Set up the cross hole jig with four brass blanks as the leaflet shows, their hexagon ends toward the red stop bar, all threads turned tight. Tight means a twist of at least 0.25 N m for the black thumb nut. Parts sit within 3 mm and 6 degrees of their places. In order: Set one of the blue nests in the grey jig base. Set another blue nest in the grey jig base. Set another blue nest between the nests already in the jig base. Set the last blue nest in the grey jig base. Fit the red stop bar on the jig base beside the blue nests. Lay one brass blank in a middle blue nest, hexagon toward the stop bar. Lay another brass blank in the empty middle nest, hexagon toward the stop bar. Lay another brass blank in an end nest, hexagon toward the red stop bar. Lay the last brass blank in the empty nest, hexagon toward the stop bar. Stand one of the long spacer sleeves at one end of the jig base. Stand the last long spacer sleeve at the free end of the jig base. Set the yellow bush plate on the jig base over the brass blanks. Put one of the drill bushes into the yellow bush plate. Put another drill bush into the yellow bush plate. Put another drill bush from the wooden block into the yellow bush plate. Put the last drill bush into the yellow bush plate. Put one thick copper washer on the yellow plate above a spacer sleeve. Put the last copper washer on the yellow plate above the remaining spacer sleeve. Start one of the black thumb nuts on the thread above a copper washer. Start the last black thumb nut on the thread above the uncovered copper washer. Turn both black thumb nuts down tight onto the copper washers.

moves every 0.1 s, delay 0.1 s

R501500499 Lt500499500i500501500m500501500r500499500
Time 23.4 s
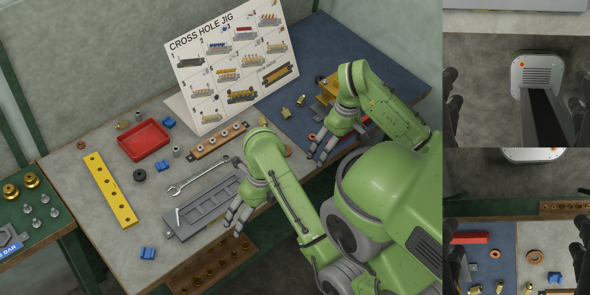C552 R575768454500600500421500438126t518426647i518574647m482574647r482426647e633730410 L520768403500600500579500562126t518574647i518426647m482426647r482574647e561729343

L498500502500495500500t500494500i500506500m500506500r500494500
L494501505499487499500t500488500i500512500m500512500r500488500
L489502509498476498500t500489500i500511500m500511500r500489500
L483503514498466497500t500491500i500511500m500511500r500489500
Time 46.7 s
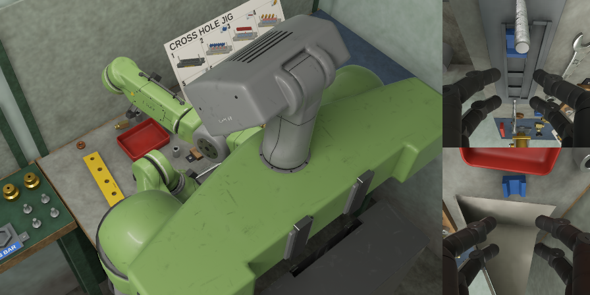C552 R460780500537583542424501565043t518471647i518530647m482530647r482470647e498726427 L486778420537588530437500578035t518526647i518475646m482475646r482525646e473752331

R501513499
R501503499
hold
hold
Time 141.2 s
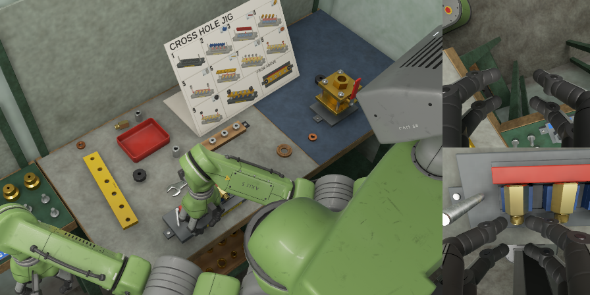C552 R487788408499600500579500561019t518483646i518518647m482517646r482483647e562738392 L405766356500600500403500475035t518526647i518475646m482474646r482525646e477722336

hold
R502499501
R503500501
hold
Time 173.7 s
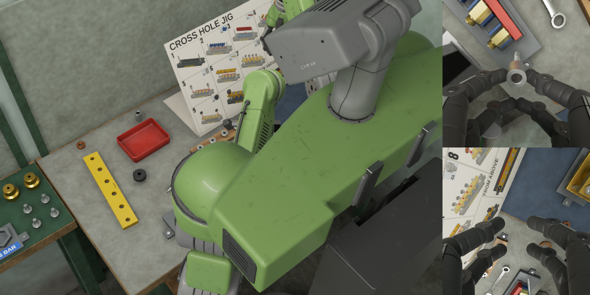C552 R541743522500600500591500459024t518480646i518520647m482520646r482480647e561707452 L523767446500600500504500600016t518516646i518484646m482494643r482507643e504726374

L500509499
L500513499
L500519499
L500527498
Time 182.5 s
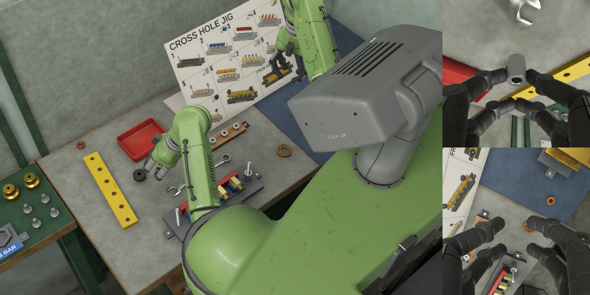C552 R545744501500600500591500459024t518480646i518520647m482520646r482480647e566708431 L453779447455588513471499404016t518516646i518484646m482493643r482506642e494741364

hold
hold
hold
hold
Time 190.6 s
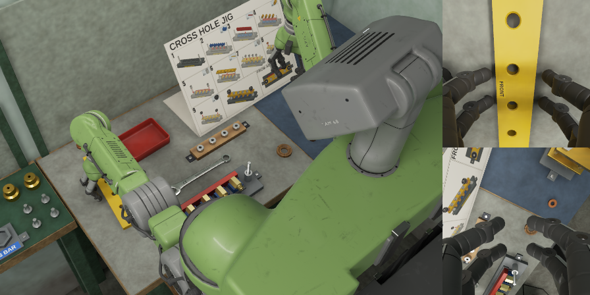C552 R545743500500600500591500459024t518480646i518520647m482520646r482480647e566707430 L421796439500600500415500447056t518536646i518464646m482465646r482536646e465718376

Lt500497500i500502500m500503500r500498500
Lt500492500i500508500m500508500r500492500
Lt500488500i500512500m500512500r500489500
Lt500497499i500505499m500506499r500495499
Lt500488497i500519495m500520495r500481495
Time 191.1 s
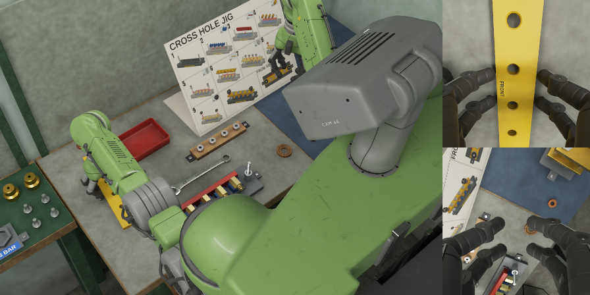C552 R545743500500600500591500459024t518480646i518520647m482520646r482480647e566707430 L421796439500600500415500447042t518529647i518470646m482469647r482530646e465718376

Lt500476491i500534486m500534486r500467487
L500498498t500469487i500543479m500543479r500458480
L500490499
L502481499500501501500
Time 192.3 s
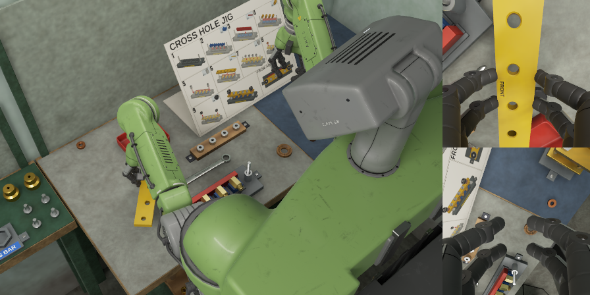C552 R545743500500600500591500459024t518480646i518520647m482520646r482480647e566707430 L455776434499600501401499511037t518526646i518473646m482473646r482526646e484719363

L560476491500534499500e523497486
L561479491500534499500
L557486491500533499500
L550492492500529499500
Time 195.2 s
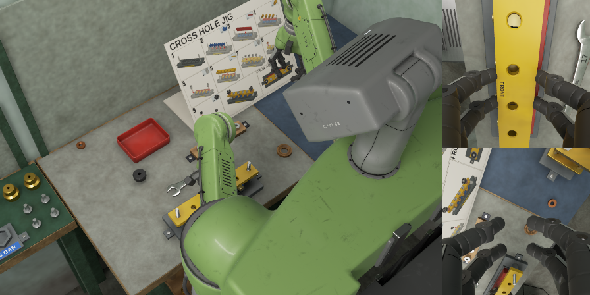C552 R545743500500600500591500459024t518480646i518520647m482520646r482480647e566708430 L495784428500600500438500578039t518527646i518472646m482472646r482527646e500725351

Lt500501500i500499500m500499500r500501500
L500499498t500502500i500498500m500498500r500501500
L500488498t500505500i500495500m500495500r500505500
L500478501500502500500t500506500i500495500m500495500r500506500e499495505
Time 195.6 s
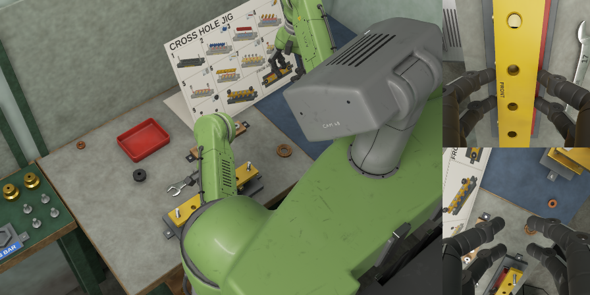C552 R545744500500600500591500459024t518480646i518520647m482520646r482480647e566708430 L495783428500600500438500578044t518530646i518470646m482470646r482530646e500725351

L497481513500512500500e498493517
L495489527500524500500e496489530
L492496540500534500500e495485541
L490501548500541500500
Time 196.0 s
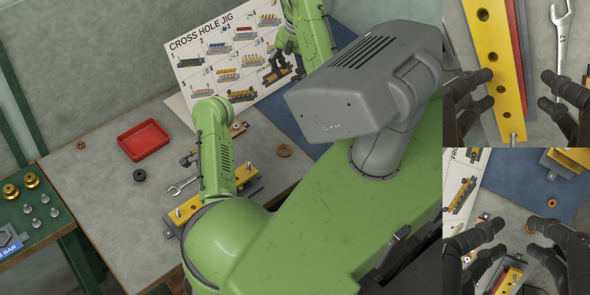C552 R545743500500600500591501459024t518480646i518520647m482520646r482480647e566708430 L494777436500600500459500591053t518535646i518466646m482466646r482535646e499722358

L490507550501544500500t500500501r500500501
L491513550501544500500
L492515544502540500500
L493513538502534500500
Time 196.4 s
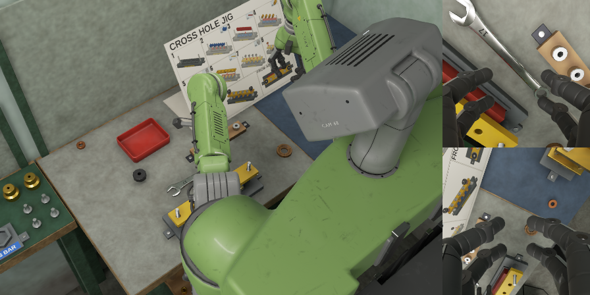C552 R545744500500600500591500459024t518480646i518520647m482520646r482480647e566708430 L490781458500600498521502598054t518535647i518466646m482465646r482535647e497714379

L495511527502525500500
L496507518502517500500
L498504508502509500500
hold
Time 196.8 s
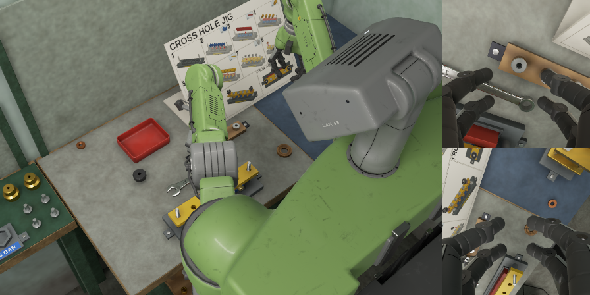C552 R545743500500600500591500459024t518480646i518520647m482520646r482480647e566708430 L488785470500600499552501585054t518535647i518466646m482465646r482535647e495707394

L500500498
hold
L500500498t500497500i500502500m500502500r500497500
L500505498t500491500i500508500m500508500r500491500
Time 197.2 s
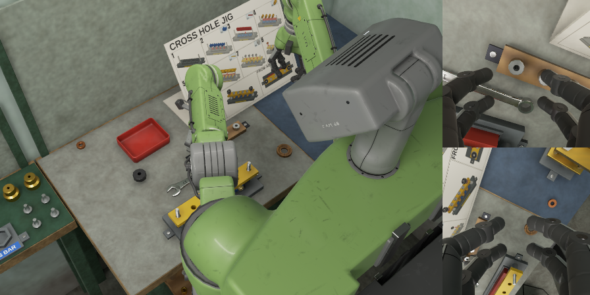C552 R545743500500600500591500459024t518480646i518520647m482520646r482480647e566708430 L488786470500600500553500585053t518535647i518466646m482466646r482534647e495707394

L500509498t500497500i500501500m500501500r500498500e499506502
L499511498t500491498i500514498m500514498r500486497
L499511498t500497500i500502500m500502500r500497500
L500509498501501500500t500495500i500504500m500504500r500495500
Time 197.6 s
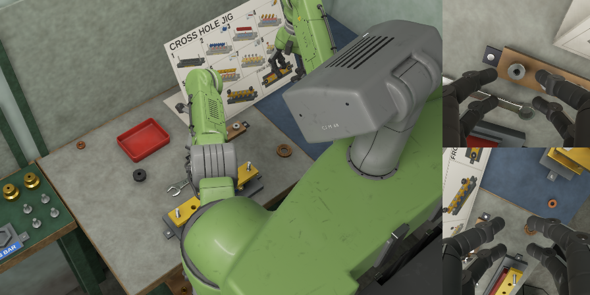C552 R545743500500600500591500459024t518480646i518520647m482520646r482480647e566708430 L488790470500600500553500585034t518526646i518475646m482475646r482524646e495710395

L500506498t500495499i500507499m500507499r500493499
L500502498t500483494i500525491m500525491r500475491
Lt501500500i500500501m500500501r500499500
Li500494503m500494503r500507503
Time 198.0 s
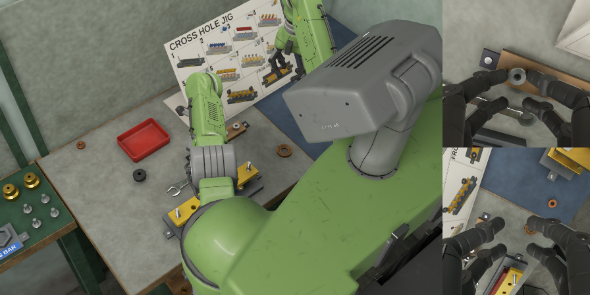C552 R545743500500600500591500459024t518480646i518520647m482520646r482480647e566708430 L488792470500600500553500585019t518518645i518484644m482489642r482510642e495711394

Lt500506502i500491503
Lt500500501i500500501m500501501r500500501
Lt500492500i500506500m500505500r500496500
Lt500489500i500510500r500495500
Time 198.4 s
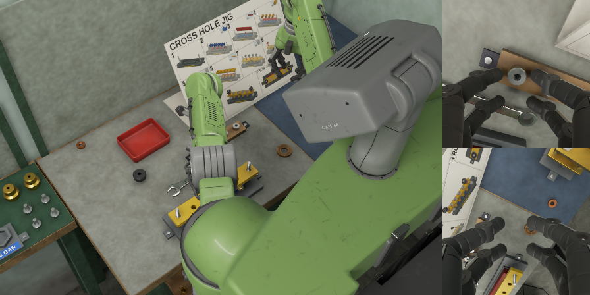C552 R545743500500600500591500459024t518480646i518520647m482520646r482480647e566708430 L488792470500600500553500585029t519522646i518478647m482480647r482520646e495711394

Lt500495500i500505500m500505500r500496500
Lt500501500i500501500m500505500r500495500
Lt500496499i500506498m500503499r500497499
Lt500491497i500512496m500508497r500492497
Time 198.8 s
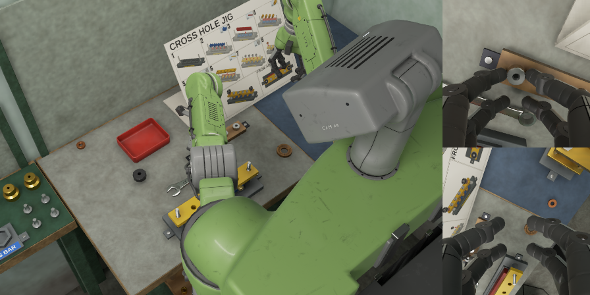C552 R545743500500600500591500459024t518480646i518520647m482520646r482480647e566708430 L488792470500600500553500585020t519518647i518482647m482486647r482514646e495711394

Lt500487495i500517493m500513494r500487494
L500499498t500488495i500518493
L500495498t500487495i500519492m500508496r500491496
L500489499i500519493r500493497
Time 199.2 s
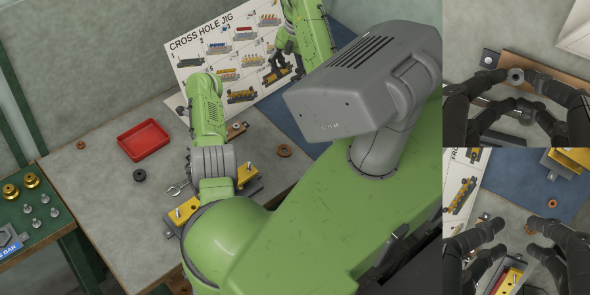C552 R545743500500600500591500459024t518480646i518520647m482520646r482480647e566708430 L488792470500600500553500585016t519515646i518483647m482494643r482506643e495711394

L500484499
L500482495
L502483482
L504484466
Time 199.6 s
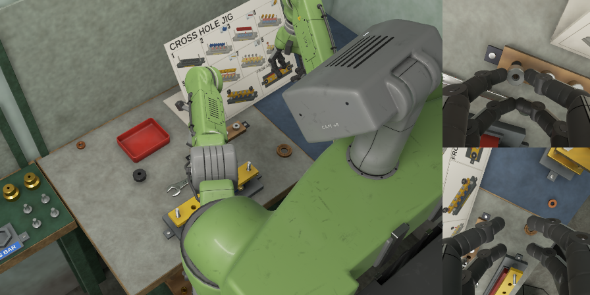C552 R545743500500600500591500459024t518480646i518520647m482520646r482480647e566708430 L488786469500600501553500585016t519515647i518483647m482494643r482506643e495709393

L507484452
L508481444
L508481440
L508481440
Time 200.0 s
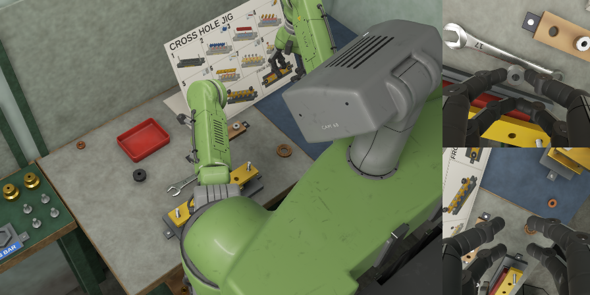C552 R545743500500600500591500459024t518480646i518520647m482520646r482480647e566708430 L491778449500600502553499585016t519515647i518483647m482494643r482506643e497715373

L508487444
L508494450
L506500461
L504504474498499500500
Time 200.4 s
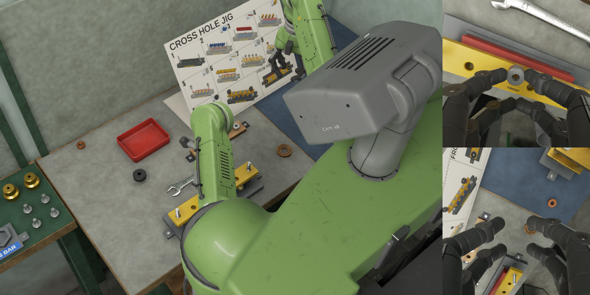C552 R545743500500600500591500459024t518480646i518520647m482520646r482480647e566708430 L494774426500600502553499585016t519515647i518483647m482494643r482506643e499718350

L502504486
hold
L500500498
hold
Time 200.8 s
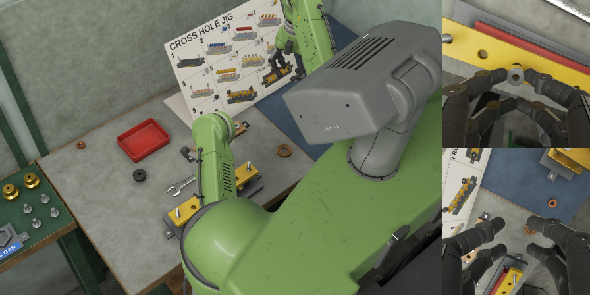C552 R545743500500600500591500459024t518480646i518520647m482520646r482480647e566708430 L494775422500600500552500585016t519515647i518483647m482494643r482506643e500721345

hold
L500500499e500503502
hold
L500503500
L500506499
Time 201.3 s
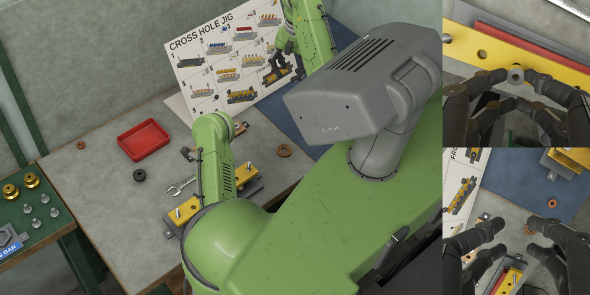C552 R545744500500600500591500459024t518480646i518520647m482520646r482480647e566708430 L495775422500600500552500585016t519515647i518483647m482494643r482506643e500722345

L500509498
L500508498
L500507499
L500507499
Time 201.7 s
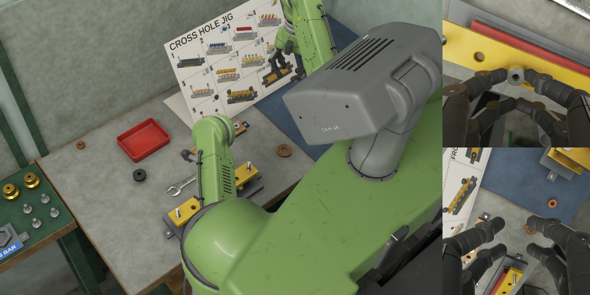C552 R545743500500600500591500459024t518480646i518520647m482520646r482480647e566708430 L495779422500600500552500585016t519515647i518483647m482494643r482506643e500723345

hold
L500501498
Le499514503
hold
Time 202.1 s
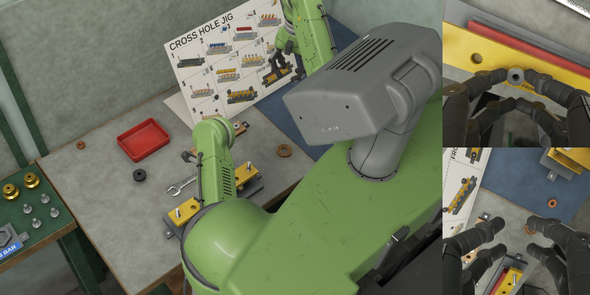C552 R545743500500600500591500459024t518480646i518520647m482520646r482480647e566708430 L495780422500600500552500585016t519515647i518483647m482494643r482506643e500724345

hold
L500500498t500489496i500516494m500506498r500494498
Lt500495498i500507498m500502499r500498499
Lt500501500i500499500m500499500r500501500
Lt500501500
Lt500501500i500498500m500498500r500502500
L500498499t500502500i500498500m500498500r500502500
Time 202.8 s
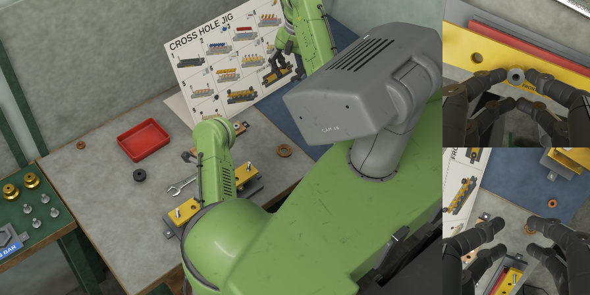C552 R545743500500600500591500459024t518480646i518520647m482520646r482480647e566708430 L495780422500600500552500585019t519517647i518482647m482492643r482507643e500725345

L500489499t500504500i500495500m500495500r500505500
L499480502500502500500t500507500i500493500m500489502r500511502
L499483517500511500500t500505500i500496500m500488503r500512503
L499491536500521500500m500490503r500510503
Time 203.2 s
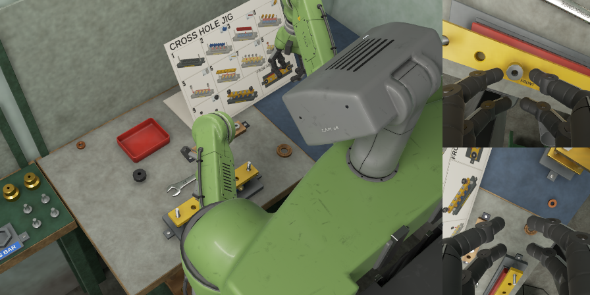C552 R545743500500600500591500459024t518480646i518520647m482520646r482480647e566708430 L494775423500600500555500583031t519523647i518476647m482485644r482515644e500723346

L498502551500530500500r500506502
L497510560500535499500m500497501
L497514562501536499500m500498500r500502500
L497514560502535500500
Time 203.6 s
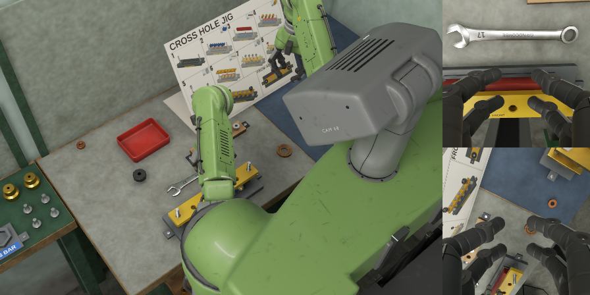C552 R545744500500600500591500459024t518480646i518520647m482520646r482480647e566708430 L494778449500600498589501545033t519524647i518476647m482477647r482523647e498716373

L498514553502532500500
L498513547502528500500
L498510538502522499500
L499508528503517499500
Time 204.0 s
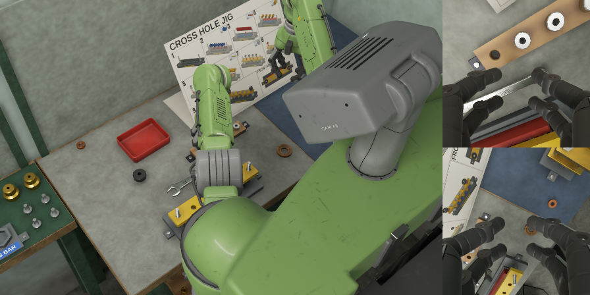C552 R545743500500600500591501459024t518480646i518520647m482520646r482480647e566708430 L493784470500600497600500506033t519524647i518476647m482477646r482523646e497707395

L499505516503510500500
L499502505502504500500
hold
hold
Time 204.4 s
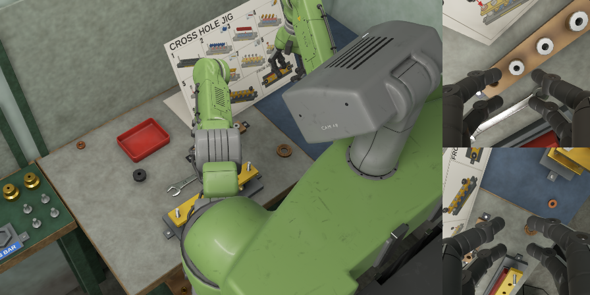C552 R545743500500600500591500459024t518480646i518520647m482520646r482480647e566708430 L493785475500600499600500496033t519524647i518476647m482477646r482523646e497704400

L500500498
L500505498
L500510498
L500512497
